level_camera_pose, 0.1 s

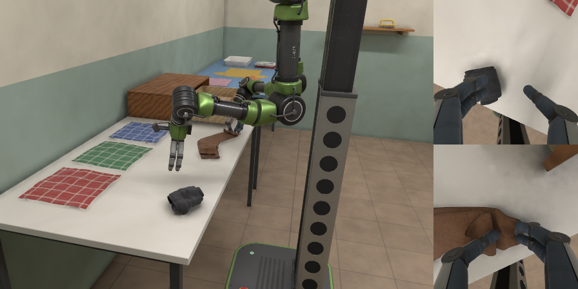R 106 622 1766, -8 99 -7, 72 10 69, 26, tips 0 -20 141, 12 24 144, -12 24 144. L -128 505 1109, -14 99 -2, -15 0 99, 59, tips 0 39 146, 12 -38 147, -12 -38 146. Base. Camera 642, 1 37 93, 100 -3 0
R526655692492599493572510569026t500500500i500500500m500500500 L468626527486599498485500599059t500500500i500500500m500500500 B500500500

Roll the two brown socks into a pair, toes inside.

R526655691492599492572512569046t500486504i500508502m500509502 L468626527486599498485500599060
